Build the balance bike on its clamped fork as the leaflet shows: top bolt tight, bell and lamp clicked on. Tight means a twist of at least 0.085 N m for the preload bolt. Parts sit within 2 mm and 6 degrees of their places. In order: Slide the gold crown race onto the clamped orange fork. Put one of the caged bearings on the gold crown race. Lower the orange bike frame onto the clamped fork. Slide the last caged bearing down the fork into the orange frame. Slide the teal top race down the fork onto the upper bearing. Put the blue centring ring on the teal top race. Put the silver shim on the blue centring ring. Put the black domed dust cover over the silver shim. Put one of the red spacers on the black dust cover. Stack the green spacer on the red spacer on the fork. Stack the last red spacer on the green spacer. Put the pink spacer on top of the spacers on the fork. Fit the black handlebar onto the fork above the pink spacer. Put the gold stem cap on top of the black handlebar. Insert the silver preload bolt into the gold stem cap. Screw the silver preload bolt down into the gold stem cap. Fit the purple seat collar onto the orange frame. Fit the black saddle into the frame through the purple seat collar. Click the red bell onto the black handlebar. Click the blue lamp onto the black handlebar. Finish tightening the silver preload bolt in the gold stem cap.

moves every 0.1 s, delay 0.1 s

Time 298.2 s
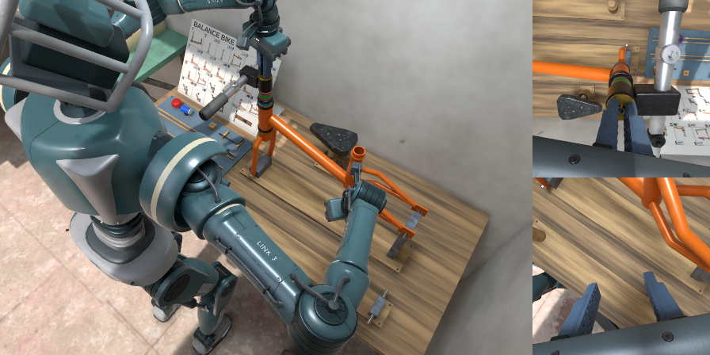C555 R545711374495593537599499516054e516639289 L496661449500600499442500581008e425624470

L499500502500555500500
L500500502500543500500
L500500502501520500500
hold
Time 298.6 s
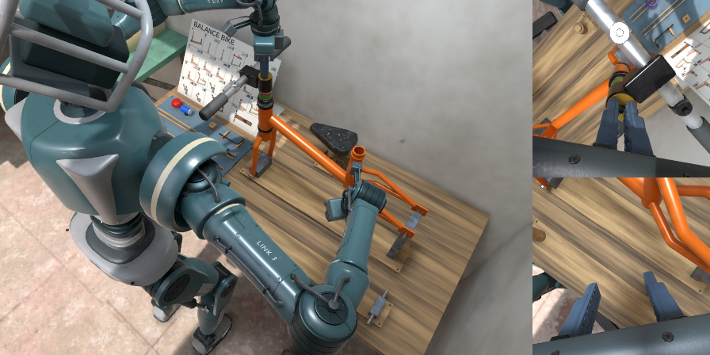C555 R545711374495593537599499516054e516639289 L496661450500600500507500600008e426625470

L500500501500500500500
hold
L500500501500500500510
L500500501500500500506
hold
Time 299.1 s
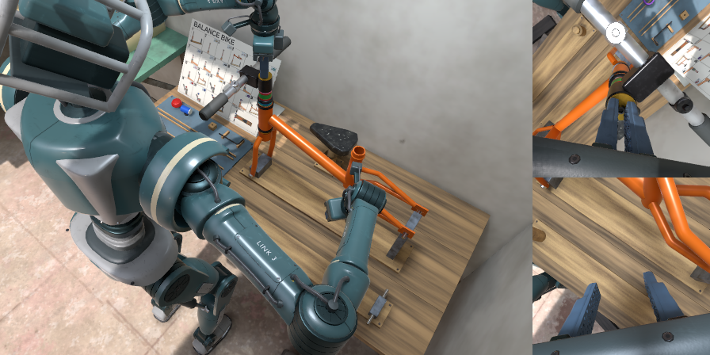C555 R545711374495593537599499516054e516639289 L496661450500600500508500600009e426625470

hold
L500500500500487500500
L500500500501465500500
L500500500501451500500
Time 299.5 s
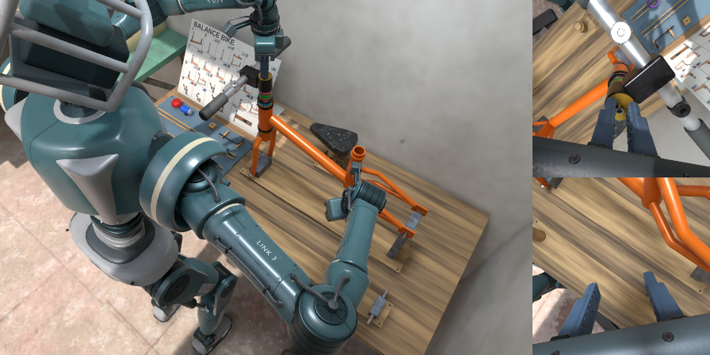C555 R545711374495593537599499516054e516639289 L496661450500600500493500600014e426625470

L500500499500446500500
L500500500500445500500
L500500500500445500500
L500500500500445500500
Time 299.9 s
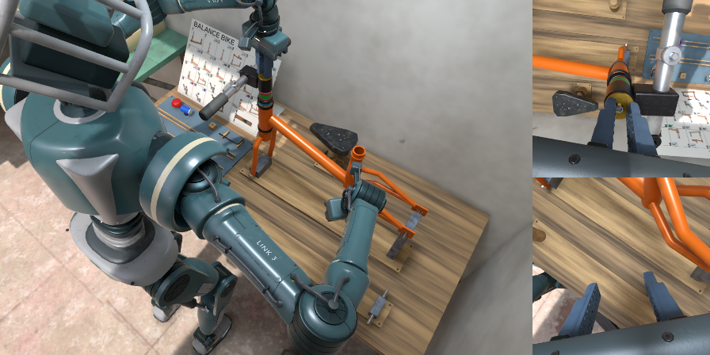C555 R545711374495593537599499516054e516639289 L496661450500600500423500563014e425624470

L500500500500445500500
L500500501501445500500
L500499500501446500500
L500499500500445499500
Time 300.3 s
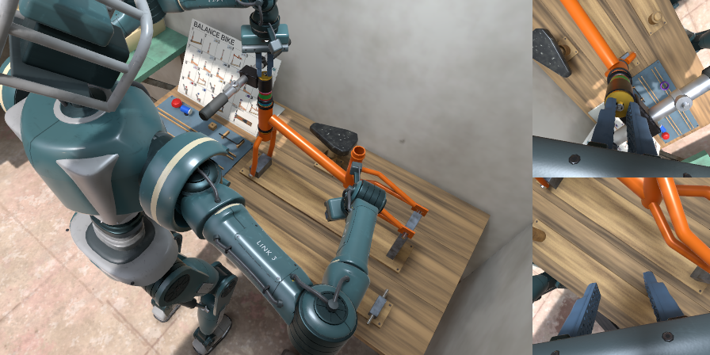C555 R545711374495593537599499516054e516639289 L496661450500600501401500485014e425622470

L500500500500445499500
L500501500500445500500
L500500500500445500500
L500499499500445500500
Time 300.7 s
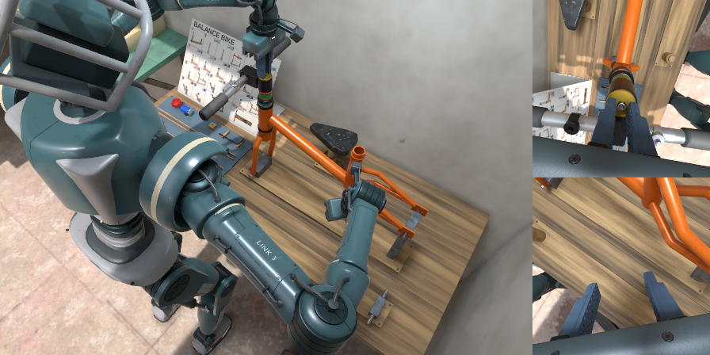C555 R545711374495593537599499516054e516639289 L496661450500600500444500417014e425621470

L500500500500445500500
L500501500501445500500
L500500500500445500500
L500499500500445500500
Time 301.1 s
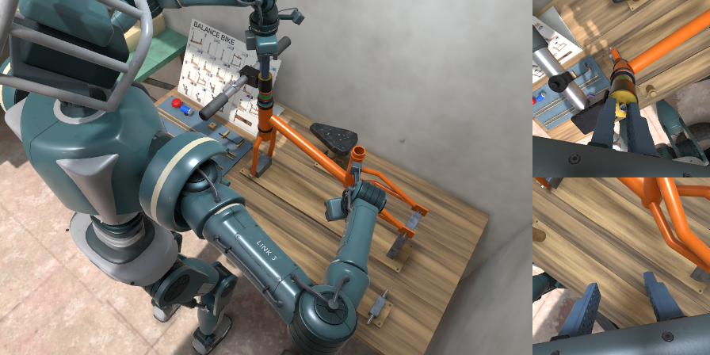C555 R545711374495593537599499516054e516639289 L496661450500600500524500403014e424619469

L500500500500445500500
L500500500500445500500e498491498
L500500500500445500500
L500499500501445500500
